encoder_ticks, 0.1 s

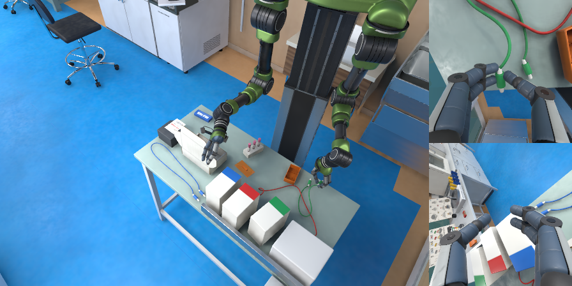R joints 8 -11 114 62 -36 93, 597 -221 1153, 78 0 -63, -50 -61 -62, 30, tips 0 -24 145, 12 24 147, -12 23 147. L joints 17 -24 111 24 -104 46, 298 253 936, 16 14 -98, -45 -87 -19, 7, tips 0 13 143, 12 -11 145, -12 -12 146. Torso joints 841. Base. Camera 1249 206 2206, -55 -33 -77, -51 86 0
2139,1927,3346,2748,1641,3103,30,0,-24,145,12,24,147,-12,23,147,2236,1778,3307,2316,862,2576,7,0,13,143,12,-11,145,-12,-12,146,841,0,0,2048

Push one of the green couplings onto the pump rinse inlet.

2139,1927,3345,2748,1641,3103,30,0,-24,145,12,24,146,-12,23,147,2197,1770,3328,2252,870,2480,0,0,-10,131,12,6,137,-12,7,137,841,0,0,2048
